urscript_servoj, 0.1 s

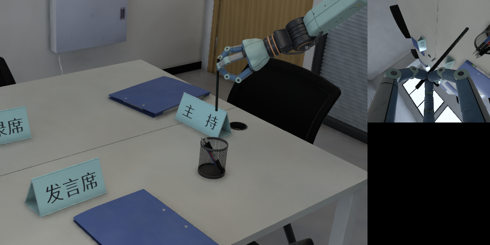R joints 77 21 113 114 35 115, 235 -588 304, 61 -62 -50, 46 79 -41, 3, tips 0 -12 133, 6 3 130, -9 6 133. Torso joints 228. Camera 1399 562 888, -61 -67 -42, -76 65 8
servoj([1.3479, 0.3585, 1.9690, 1.9816, 0.6152, 2.0152])
rq_move(249)
set_thumb([0.000, -0.012, 0.133])
set_index([0.006, 0.003, 0.130])
set_middle([-0.009, 0.006, 0.133])
set_torso([0.228])

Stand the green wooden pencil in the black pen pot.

servoj([1.2954, 0.3077, 2.0711, 2.1669, 0.6203, 2.0150])
rq_move(255)
set_thumb([0.000, -0.009, 0.131])
set_index([0.005, 0.003, 0.130])
set_middle([-0.006, 0.001, 0.130])
